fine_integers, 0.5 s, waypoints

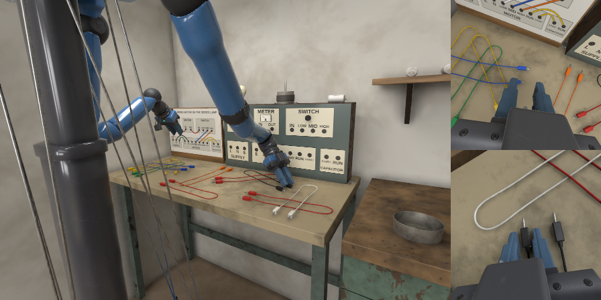R 532 -269 19, -27 -61 -75, -91 41 -1, 23. L 443 250 212, 66 13 -74, 20 -98 0, 26. Base. Camera -366 -645 373, 78 59 -22, 59 -80 -5
53169,-26903,1853,13414,-20874,5191,2260,44342,24963,21230,-28503,-2815,-10962,2632,0,0,0

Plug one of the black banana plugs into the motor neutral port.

53169,-26903,2453,13344,-20850,5080,0,44224,25008,21245,-28503,-2816,-10965,2632,-12,1,0
